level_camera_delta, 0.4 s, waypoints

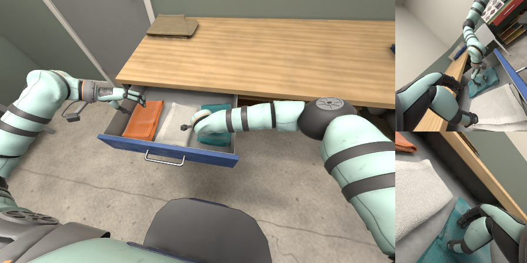R 10 533 334, 1 100 4, 19 -4 98, 37, tips 12 15 105, 18 64 106, 4 64 105. L -240 359 301, 33 94 9, -91 34 -25, 53, tips 13 -6 105, 18 -72 105, 4 -72 105. Base. Head 12 46. Camera 1230, -5 87 48, 100 5 0

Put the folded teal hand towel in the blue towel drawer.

R500504500500499500516t501489499i500505500m500506500 L500500500500500500501t500500500i500500500m500500500 B500500500
